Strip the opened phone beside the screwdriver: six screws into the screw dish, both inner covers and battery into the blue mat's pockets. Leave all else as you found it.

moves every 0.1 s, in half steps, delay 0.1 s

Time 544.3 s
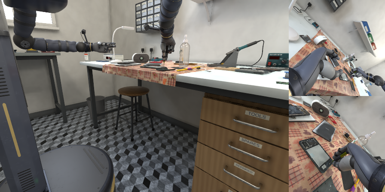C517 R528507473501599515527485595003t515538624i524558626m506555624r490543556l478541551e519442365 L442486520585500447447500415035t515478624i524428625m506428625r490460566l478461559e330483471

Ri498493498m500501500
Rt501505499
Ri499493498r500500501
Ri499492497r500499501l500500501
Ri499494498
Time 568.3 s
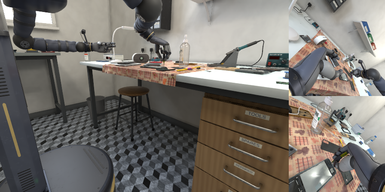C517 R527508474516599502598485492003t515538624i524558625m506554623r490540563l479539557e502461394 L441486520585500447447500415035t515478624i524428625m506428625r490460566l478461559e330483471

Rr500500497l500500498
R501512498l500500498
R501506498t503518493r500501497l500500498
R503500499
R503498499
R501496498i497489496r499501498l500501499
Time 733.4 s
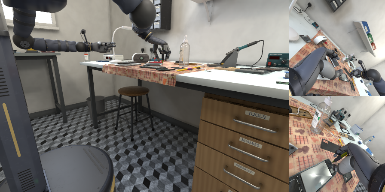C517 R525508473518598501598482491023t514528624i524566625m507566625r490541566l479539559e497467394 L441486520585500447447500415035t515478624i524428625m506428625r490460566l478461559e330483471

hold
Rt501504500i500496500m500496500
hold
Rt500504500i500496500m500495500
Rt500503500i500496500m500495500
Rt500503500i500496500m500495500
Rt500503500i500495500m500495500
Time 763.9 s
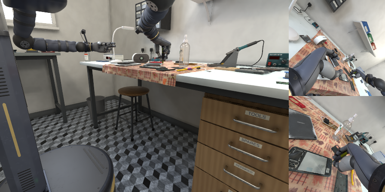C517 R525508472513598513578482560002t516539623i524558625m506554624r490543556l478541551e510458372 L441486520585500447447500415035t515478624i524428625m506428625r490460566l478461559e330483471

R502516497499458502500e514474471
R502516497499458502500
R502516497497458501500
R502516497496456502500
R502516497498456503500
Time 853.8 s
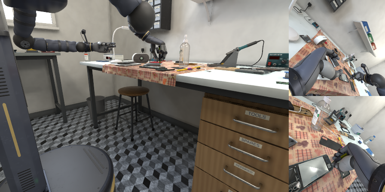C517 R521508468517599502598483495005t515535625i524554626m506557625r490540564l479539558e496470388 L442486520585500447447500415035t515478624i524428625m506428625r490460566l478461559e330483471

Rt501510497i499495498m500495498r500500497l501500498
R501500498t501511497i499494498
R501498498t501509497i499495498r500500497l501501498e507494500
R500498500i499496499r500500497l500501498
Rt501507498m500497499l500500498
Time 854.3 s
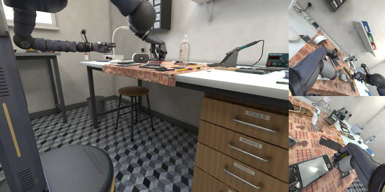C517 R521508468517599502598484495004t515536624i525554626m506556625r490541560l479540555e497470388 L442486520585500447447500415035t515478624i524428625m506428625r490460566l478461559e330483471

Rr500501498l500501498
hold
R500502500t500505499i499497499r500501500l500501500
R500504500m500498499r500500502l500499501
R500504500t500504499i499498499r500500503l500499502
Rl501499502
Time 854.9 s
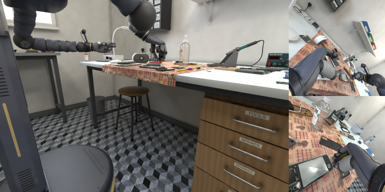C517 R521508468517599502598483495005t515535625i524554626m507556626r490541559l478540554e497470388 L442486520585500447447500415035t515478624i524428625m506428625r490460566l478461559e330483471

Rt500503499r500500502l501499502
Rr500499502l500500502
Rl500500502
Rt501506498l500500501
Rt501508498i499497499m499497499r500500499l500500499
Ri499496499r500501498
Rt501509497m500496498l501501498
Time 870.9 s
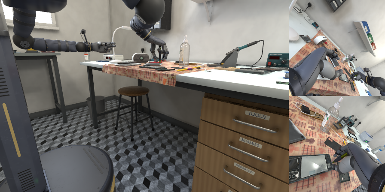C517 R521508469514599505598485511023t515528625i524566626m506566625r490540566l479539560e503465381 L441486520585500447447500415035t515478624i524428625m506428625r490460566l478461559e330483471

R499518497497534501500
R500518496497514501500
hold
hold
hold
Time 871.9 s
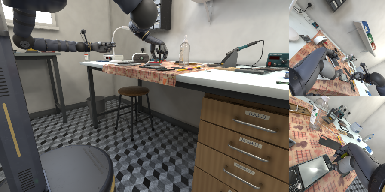C517 R520508469516599502598485490023t515528625i524566626m506566625r490540566l479539560e498468390 L441486519585500447447500415035t515478624i524428625m506428625r490460566l478461559e330483471

hold
hold
R499518497498500503500
hold
hold
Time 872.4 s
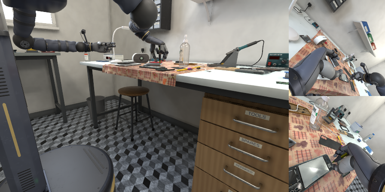C517 R520508469515599502598485490023t515528625i524566626m506566625r490540566l479539560e498468390 L441486520585500447447500415035t515478624i524428625m506428625r490460566l478461559e330483471

hold
hold
hold
Rt500507500i500494500m500495500
hold
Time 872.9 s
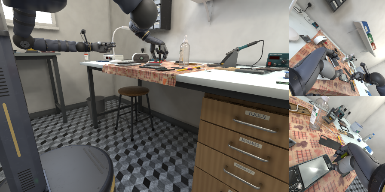C517 R520508469515599502598485490023t515528625i524566626m506566626r490540566l479539560e498468390 L441486520585500447447500415035t515478624i524428625m506428625r490460566l478461559e330483471

Rt500507500i500494500m500494500
Rt500505500i500494500m500494500
Rm500495500
Rt501505498i500498499m500499499l500500499
Rt501503499i500498499m500497499l500500499
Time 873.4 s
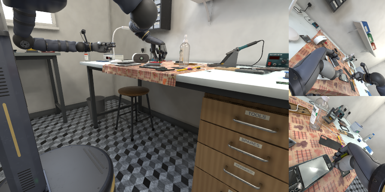C517 R520508469515599502598485490007t514535625i524557626m506558626r490540566l479539560e498468390 L441486520585500447447500415035t515478624i524428625m506428625r490460566l478461559e330483471

R502520497497494501500t501503499l501500500
R502520497497488501500t501505499m500498499
R500520496498484503500t502512496i499496499m500496498r500501498l500500499
R500520496498478503500t503518493i498493497m500493496r500500497l500500497
R502520494499474502500t503517494i498494498m500494497
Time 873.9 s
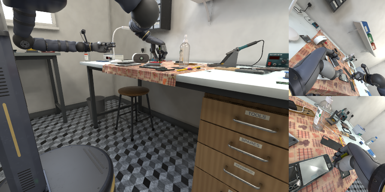C517 R520508469515599503599485500005t514537624i524556625m506557625r490540565l479539559e500467388 L441486519585500447447500415035t515478624i524428625m506428625r490460566l478461559e330483471

R502520494499470502500t503515495r500500497l501501497
R502518494499466502500t504517494i499494498m499493497r500500497
R502520494497462501500r500500497l501501498e521486456
R502520494497460501500t504516494m499494497r500500497l500500498
R503518495498458503500t503515495l500500498
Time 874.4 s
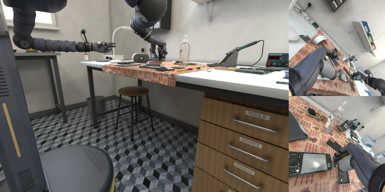C517 R520508468514599507594484531004t514537624i524555625m506556625r490540561l479540555e504465378 L441486519585500447447500415035t515478624i524428625m506428625r490460566l478461559e330483471

R503520495498458503500m500496498r500501497l500500498
R503520495499458502500t503514495l500501498
R502520494499458502500i498495498
R503520495497458501500r499501499l500501499e517474463
R503520495497456501500r499501499l500501499e519470467
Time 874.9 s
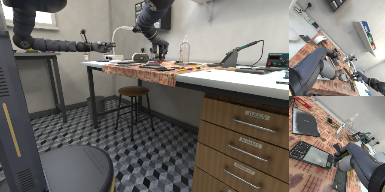C517 R520508468510599512575485565004t514537624i524556625m506556625r490541557l479541552e509459367 L441486519585500447447500415035t515478624i524428625m506428625r490460566l478461559e330483471

R503520495499456502500
R503520495499458502500t503516495i499494498r500501499
R503520495499458502500
R503520495496458502500
R503520495496458502500t504514495r500501499
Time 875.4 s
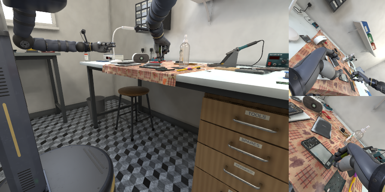C517 R520508467505599515542485589004t514537624i524556625m506556625r490542556l478542551e514450360 L441486519585500447447500415035t515478624i524428625m506428625r490460566l478461559e330483471

R505520496499456502500t503513496
R503520495499458502500t503512496i499495498m500497499
R502520497497460501500t503511496
R502520497497460501500i499496498
R505520496497460501500t503510497
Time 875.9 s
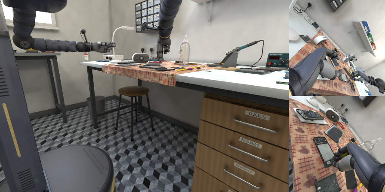C517 R521508467499599515505485599004t514537624i524556625m506557625r490543556l478542551e519439361 L441486519585500447447500415035t515478624i524428625m506428625r490460566l478461559e330483471

R505520496497460501500t503512496i498495498
R502520497496460502500t503515495i498493498m500496498
R502520497499460502500t503516494i498492497m500495498
R501520498499464502500
R501520498497468501500
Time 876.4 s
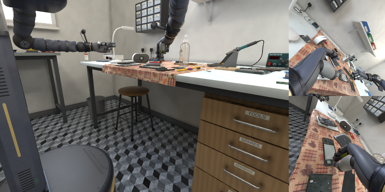C517 R522508467494599514469485594004t515537624i524556625m506556625r490543556l478542551e520439365 L441486519585500447447500415035t515478624i524428625m506428625r490460566l478461559e330483471

R499520497497472501500
R499520497499476502500t502515495m500496498
R499520497499482502500
R499518497497486501500e498502518
hold
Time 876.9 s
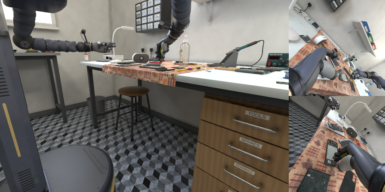C517 R522508467490599512450485585004t514537624i524556625m506556625r490543556l478542551e518442371 L442486519585500447447500415035t515478624i524428625m506428625r490460566l478461559e330483471

R498520499497496501500
Rt503514496i498494498m499497499
hold
hold
Rt502513496
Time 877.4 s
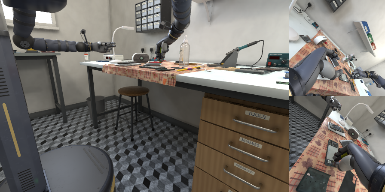C517 R522508467490599512447485584004t515537625i523556625m506556625r490543556l478542551e519442372 L441486519585500447447500415035t515478624i524428625m506428625r490460566l478461559e330483471

Rt501507498i500497499m500499500
R499520497t500501500i500499500m501500500
Rt500499500i500501500m500501500
Rt500498500i500503500m500503500
Rt500497500i500504500m500504500
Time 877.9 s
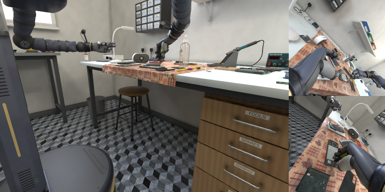C517 R522508468490599512447485584007t514535625i524557625m506557625r490543556l478542551e519442372 L441486519585500447447500415035t515478624i524428625m506428625r490460566l478461559e330483471

Rt501493499i500507500m500508500r500499502l500499501
Rt501492499i500506500r500498504l500498504
Rt501495499i500505500r500498507l500499503
Rt500498500l501499505
hold
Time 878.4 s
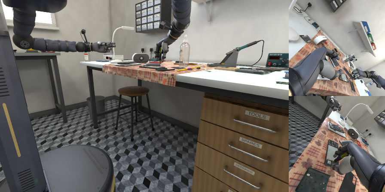C517 R521508468490599512447485584023t515528624i524565625m506565625r490541561l478540554e519442372 L441486520585500447447500415035t515478624i524428625m506428625r490460566l478461559e330483471

R500520496498508499500r500500502l500500503
R499520494498526499500r500500502l500500502
R500520493497540501500r500500502l500500502
R499520494497544501500r500500502e508476472
R499520494497544501500e512466482
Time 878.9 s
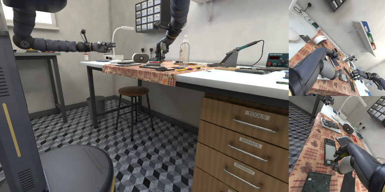C517 R522508468493599514467485593023t515527624i524566625m506565625r490541565l478540559e519440368 L441486519585500447447500415035t515478624i524428625m506428625r490460566l478461559e330483471

R499520494497542501500
R497520493497540501500
R494520494497536501500e502492494
R494520494497534501500e490530482
R496520495499536502500e482554476
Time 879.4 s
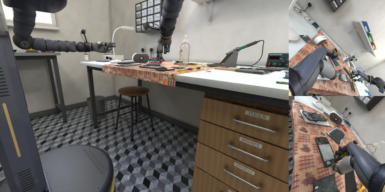C517 R521508468499599515503485599023t515527624i524566625m506565625r490541566l478540559e522432364 L441486520585500447447500415035t515478624i524428625m506428625r490460566l478461559e330483471

R499520494497538501500e476566478
R499522494497550501500e471574486
R499522497497566501500
R498520499497576501500
R498520499497582501500
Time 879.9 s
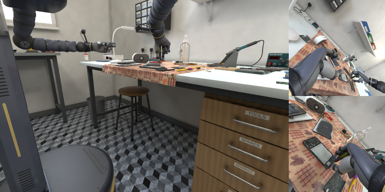C517 R521508468505599514548485586023t515527624i524566625m506565625r490541566l478540559e516448360 L441486519585500447447500415035t515478624i524428625m506428625r490460566l478461559e330483471

R500520500497584501500
R500520500497584501500e462554571
R497520501497584501500e461544582
R497520501497584501500e455540588
R497520501497574501500e458532580
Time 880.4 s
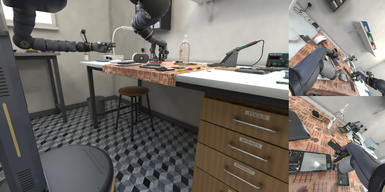C517 R521508468514599508595485527023t515527624i524566625m506565625r490541566l478540559e506462376 L441486519585500447447500415035t515478624i524428625m506428625r490460566l478461559e330483471

R498520499496558502500e463520564
R499520497496538502500e474512540
hold
hold
hold
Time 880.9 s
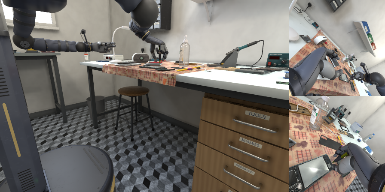C517 R520508469515599502598485490023t515528624i524566625m506565625r490541566l478540559e499467390 L441486520585500447447500415035t515478624i524428625m506428625r490460566l478461559e330483471

hold
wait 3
Rt500505500i500495500m501495500
hold
Rt500505500i500495500m500495500
Rt500505500i500494500m500495500
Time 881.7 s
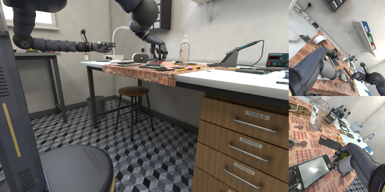C517 R520508469515599502598485490015t515532624i524562625m507561625r490541566l478540559e499467390 L441486520585500447447500415035t515478624i524428625m506428625r490460566l478461559e330483471

Rt500504500i500495500m500495500
Rt500504500i500496500
Rt500504499i499498499m500499499
Rt501511496i499495498m499496497r500500498l501500498
Rt502518493i498492497m499492496r500500497
Rt502518493i498492497l501500497
R500518496499498502500t502519493i498491497m500492497r500500497
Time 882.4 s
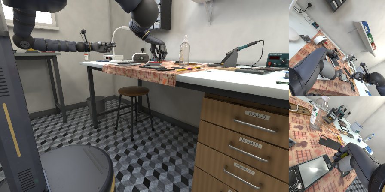C517 R520508469515599502598485490004t515536624i524556625m506556624r490541564l479540558e499467390 L441486520585500447447500415035t515478624i524428625m506428625r490460566l478461559e330483471

R500518496499494502500r500500497l500500498
R502520497497488501500l500500498
R502520497496482502500r500500497l500500498
R500518496498476503500l500501498
R500520496499472502500
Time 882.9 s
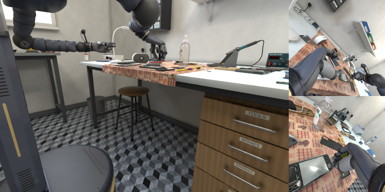C517 R520508469515599503599485499004t515537624i523555625m506556625r490540560l479540554e500466387 L441486519585500447447500415035t515478624i524428625m506428625r490460566l478461559e330483471

R502520494499468502500t501517494i499493497m499493497r500501498l500501498
R502520494499466502500
R502520494497462501500
R502520494496458502500m500494497r499501499l500501499e522482455
R502520494498458503500e522478455
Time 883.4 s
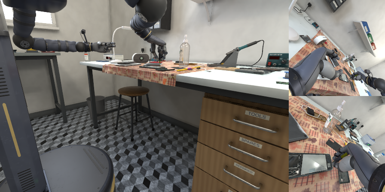C517 R520508468514599507594484529003t515537624i524555625m506555625r490541557l478541552e505464377 L441486520585500447447500415035t515478624i524428625m506428625r490460566l478461559e330483471

R502520494499458502500e519480455
R502520494497456501500t501516494r500501499
R503520495497456501500i498494498
R503520495499458502500r500501499
R503520492498458503500t501517494
